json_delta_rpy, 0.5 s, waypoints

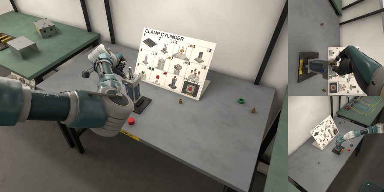R 661 -64 196, 38 -35 -86, 67 75 0, 2, tips 14 34 124, 16 58 125, 6 44 74, -10 41 65, -21 39 59. Base. Camera 56 -583 771, 61 42 -67, 52 -85 -6

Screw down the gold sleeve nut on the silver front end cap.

{"arm": {"position": {"x": 2.6, "y": -0.1, "z": 1.7}, "rotation": {"roll": -0.2, "pitch": -0.4, "yaw": -53.9}, "grip": 0.00, "thumb": {"thumb_x": 2.5, "thumb_y": 12.6, "thumb_z": -3.9}, "index": {"index_x": 1.9, "index_y": -10.3, "index_z": -3.4}, "middle": {"middle_x": 0.0, "middle_y": 0.1, "middle_z": -6.1}, "ring": {"ring_x": 0.1, "ring_y": -0.1, "ring_z": -6.0}, "little": {"little_x": 0.4, "little_y": 0.0, "little_z": -4.6}}, "base": {"forward": 0.3, "left": 0.2, "turn_left": 0.0}}
